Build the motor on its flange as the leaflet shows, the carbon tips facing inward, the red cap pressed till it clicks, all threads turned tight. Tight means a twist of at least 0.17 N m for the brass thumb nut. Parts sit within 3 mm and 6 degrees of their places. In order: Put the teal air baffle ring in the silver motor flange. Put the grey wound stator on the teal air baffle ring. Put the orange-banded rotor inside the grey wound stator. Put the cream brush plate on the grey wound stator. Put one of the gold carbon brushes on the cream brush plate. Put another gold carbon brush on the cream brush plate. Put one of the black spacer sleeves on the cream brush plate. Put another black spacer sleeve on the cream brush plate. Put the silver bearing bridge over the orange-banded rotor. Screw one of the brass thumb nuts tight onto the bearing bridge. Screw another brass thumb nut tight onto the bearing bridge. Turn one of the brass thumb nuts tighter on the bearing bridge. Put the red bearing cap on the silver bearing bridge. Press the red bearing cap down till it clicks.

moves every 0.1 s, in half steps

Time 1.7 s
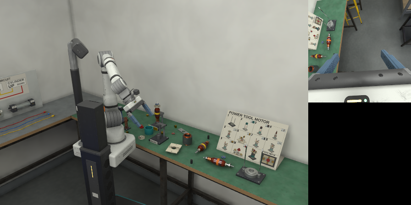C522 R487659584559577476448514416110e422596684

hold
B500500498
B500500494
B499500488
B498500479
B498500470
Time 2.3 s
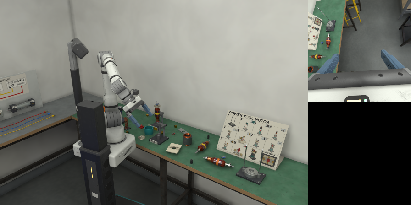C522 R486659583559577475447514416110e422596684

B498501462
B498501455
R498500500 B497501447
B497502439
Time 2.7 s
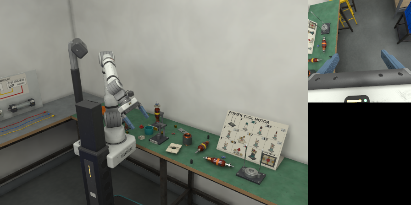C522 R479659576556577470440514421110e424596683

B496503431
B496503425
R498500498 B496504419
B495505413
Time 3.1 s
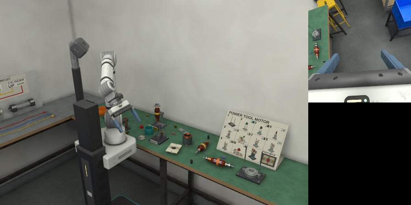C522 R468659568552577463430514430110e428596680

B494507409
B495507404
B496508398
B495511398
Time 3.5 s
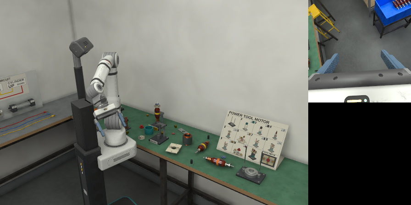C522 R446659556542577452416514447110e432596674

B494513395
B495511391
R507502497 B494514387
R502500500500502500500 B490519394
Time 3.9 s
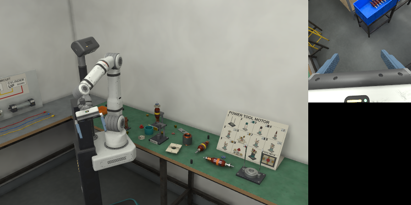C522 R419659549528577443405513471110e435596668

B491517397
B493514395
B489521405
B488522411
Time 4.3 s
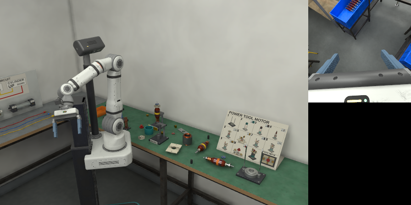C522 R385659552510577437401513501110e435596661

B492516417
B491521415
B491526422
B494521420
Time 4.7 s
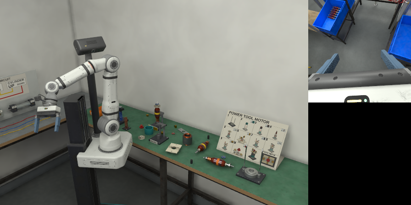C522 R360659560496577436403514522110e433596654

B495522413
B493528421
B495526423
B497524421
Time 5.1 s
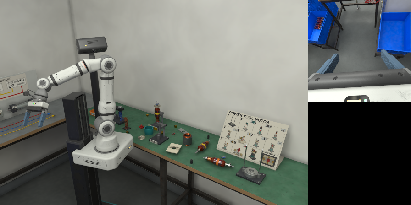C522 R333658578480576439413514547110e430596646

B494530431
B496531436
B499527438
R504504478 B499531441
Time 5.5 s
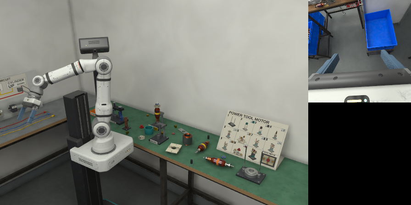C522 R318659592469576444423514562110e424596642

B499534450
B501532451
R503502486502498500500 B501533448
B499536455
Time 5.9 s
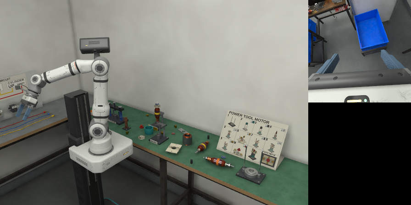C522 R308659602461577449432514572110e421596640

B499536463
B500535466
B500537474
R501500504 B499538478
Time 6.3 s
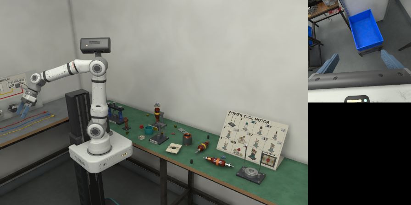C522 R303659612457577453438514577110e419596639

B499538478
hold
B501539491
B510539492
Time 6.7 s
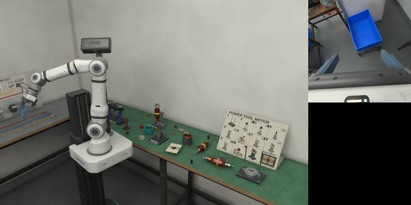C522 R303659613457577453440514578110e420596638

B521538488
B531536483
B538535481
B544534481
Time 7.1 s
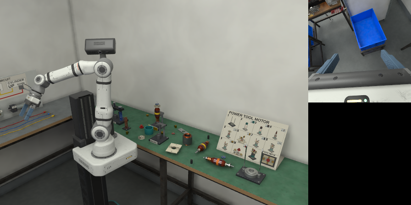C522 R313659602457577453439514578110e429596628

B549534480
B552533480
B552532480
B550531479
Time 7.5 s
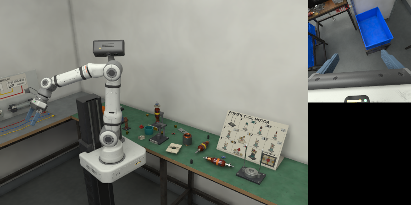C522 R327659587457577453439514578110e445596611

B545531479
B539530479
B531530479
B521529479
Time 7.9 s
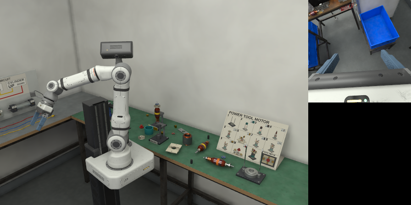C522 R340659573457577453439513578110e457596598

R498500502 B510529479
B501529480
B498529486
B497529500
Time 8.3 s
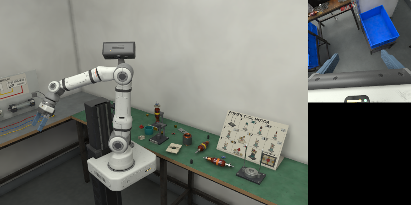C522 R343659571456577454440513579110e459596595

B498529514
R500498498 B499529527
R500500498 B500529539
B501529546
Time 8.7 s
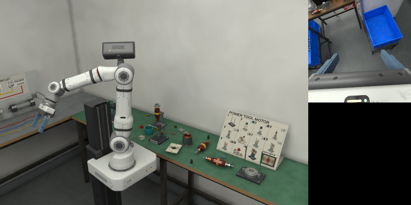C522 R346659565459577451436514575110e461596596

B502528552
B502527557
B503527562
B504526569
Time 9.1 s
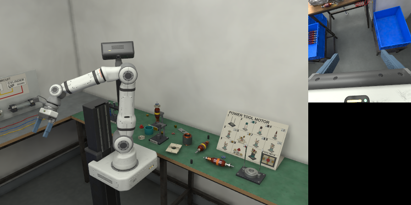C522 R355659551466577446426514565110e465596598

R502500498 B505526577
B506524580
B507523589
B510523595
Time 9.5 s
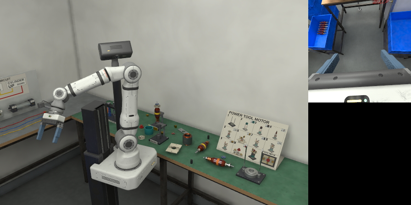C522 R369659536476577441415514552110e469596603

B510520594
B510518597
B512519600
R506496503 B513517600
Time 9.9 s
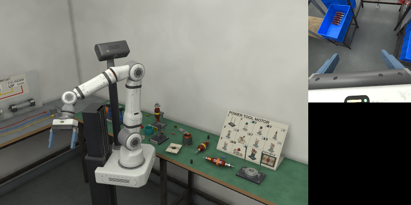C522 R392660520492577437405514529110e473596610

B512512597
B512512601
B515513599
B512507588
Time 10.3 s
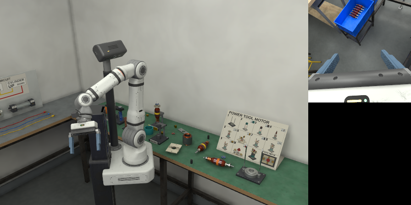C522 R425659511510577437401513500110e476596618

B510504591
B512508594
B510505587
B507499580
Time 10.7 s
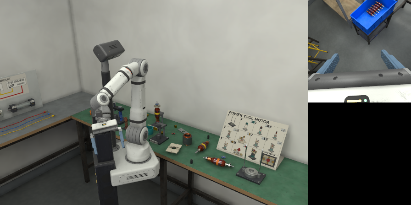C522 R452658510524577440403513478110e476597625

B507502582
B508503579
B505498567
B504497568
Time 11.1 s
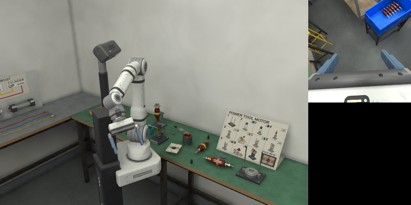C522 R472659511535577446409513461110e475597630

B504499565
R501494514 B502497558
B501495551
B502497546
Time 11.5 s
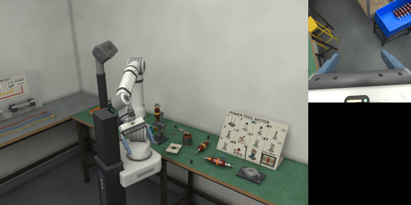C522 R485659514541577452415514449110e474596633

B502496538
B501495529
B500495521
R498500498
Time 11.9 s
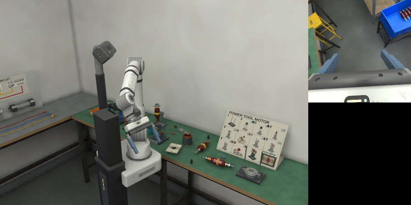C522 R492659516544577454418514444110e472596635

hold
hold
hold
hold
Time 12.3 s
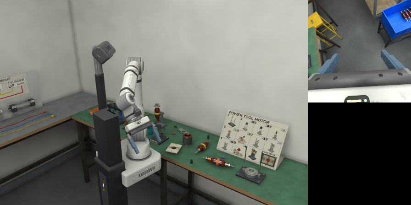C522 R492659517545577455419514443110e472596635

hold
R504506501500498500484 B500500500
R530534512500492500500
R559564521500484500500
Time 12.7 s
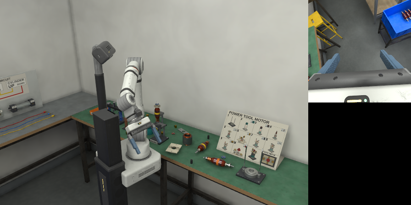C522 R494662517546577455420514441101e471596634

R578578531499474504500
R583574534497468507500
R586562541496464509500
R589550545494462509500
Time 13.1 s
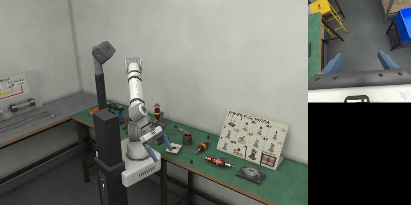C522 R509675523550578463431510428094e470596631

R590538550495462507500
R590532552495460507500
R585526555495460507500
R583522558495460507500
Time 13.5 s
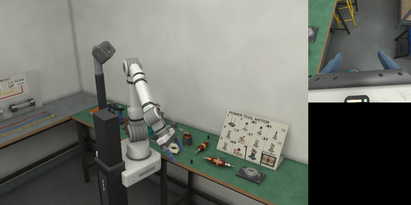C522 R530684535554580476457502410094e469596628

R579516564495462507500
R577514567493462507500
R572512569493460505500
R568512572493460505500
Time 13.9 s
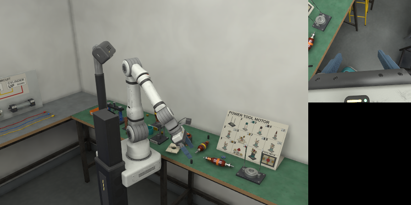C522 R546688549555582487483496402094e468596626

R563510575493460505500
R560508579493462505500
R556506580493462505500
R552506581491460504500
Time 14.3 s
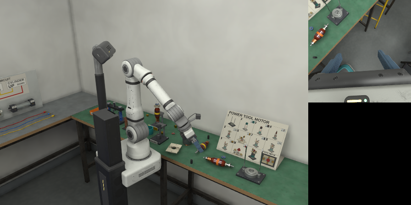C522 R558690565554584497511490401094e469596624

R548506582491460504500
R543506585491462504500
R539506587491462502500
R534506588491460502500
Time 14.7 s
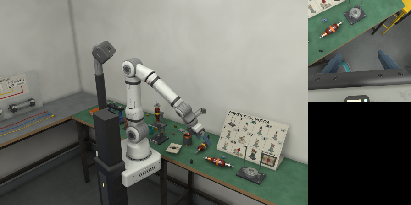C522 R567692583551586506538484409094e469596623

R530506589493460503500
R526504590493462503500
R521504592491462502500
R515504592492460500500
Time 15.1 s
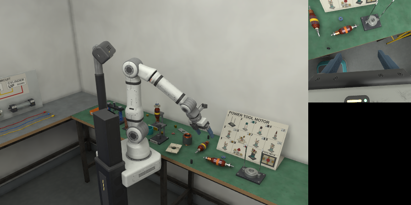C522 R572693602546588514562479424094e470596622

R511506592492460500500
R507506591492462500500
R505504593492462500500
R499504593492460500500
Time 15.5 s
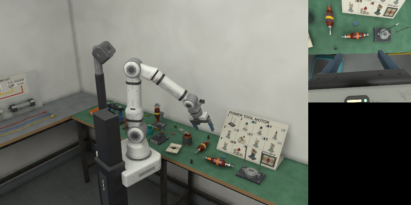C522 R574695621541589520581475446094e471596622

R495506593492460500500
R492504584492464500500
R494502554496478499500
R496500520
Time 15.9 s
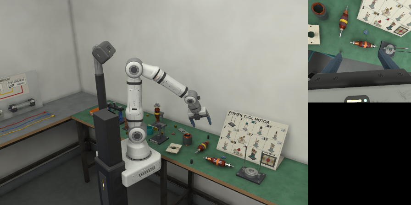C522 R573696638535591524591473468094e472596622

R498500502502498500500
hold
hold
R493502535496486499500
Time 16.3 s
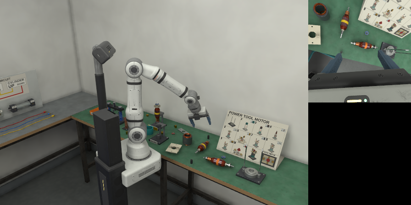C522 R573696638535590525591473469094e472596622

R487504571492470500500
R479506590490462500500
R475506589492460499500
R469504586493460497500
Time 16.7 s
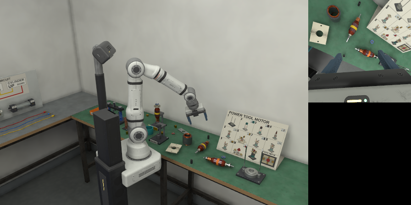C522 R569697652530592526595472490094e473596622

R466506585492460499500
R462506584492462499500
R458506582492462499500
R453506579493460497500
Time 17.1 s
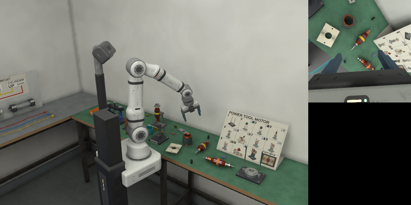C522 R562698670524593528594470519094e474596623

R451506578494460497500
R447508573494462497500
R443508573494462497500
R440510570494460497500
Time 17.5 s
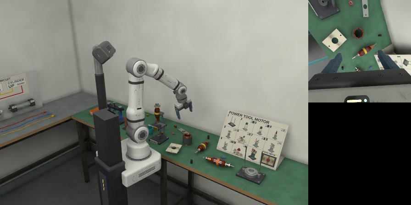C522 R549700687518594529582470549094e475596624

R436510567494460497500
R433510563494460497500
R430512560494462497500
R428514556494462497500
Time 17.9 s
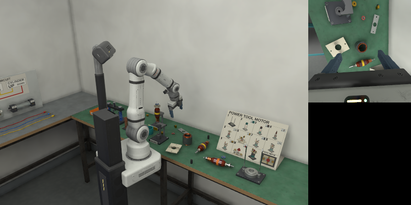C522 R536702701512595528564470571094e476596627

R425516553494460497500
R421518550495460495500
R420520546495462495500
R417524541495462495500
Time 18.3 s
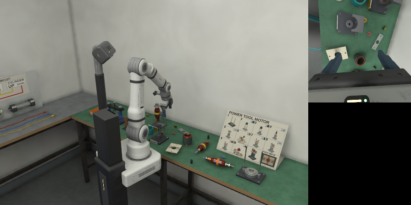C522 R519706711508596527540472587094e476596630

R416528537494460497500
R412536532496460497500
R413546528497462495500
R414558522497462495500
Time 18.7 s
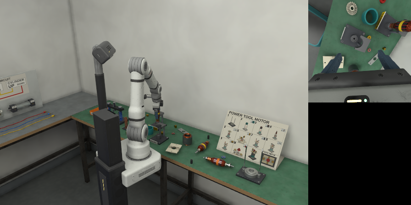C522 R501714718505597525513474596094e476597636

R419570521495462495500
R432580528495466495500
R447582543497470495500
R467568569497476495500
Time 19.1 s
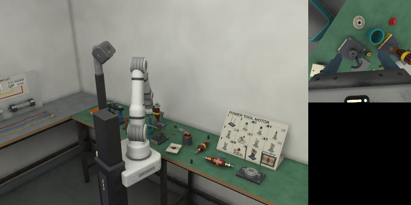C522 R487730725503597523487478597094e476601653

R485550591497482495500
R494536605498490498500
R497528601500494500500
R498516567
